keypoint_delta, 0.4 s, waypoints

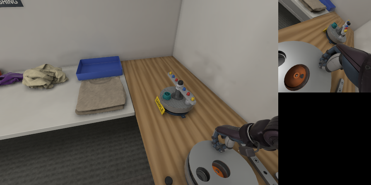R 282 430 223, -2 99 -13, -27 12 96, 5, tips 13 29 105, 20 47 105, 6 46 105, -9 36 47, -18 35 43. Base. Camera 540, 0 63 78, 100 0 0

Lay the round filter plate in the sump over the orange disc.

R499506501498500503501499492t500521491i499493498m499491495r500499500l500500500 B500500500
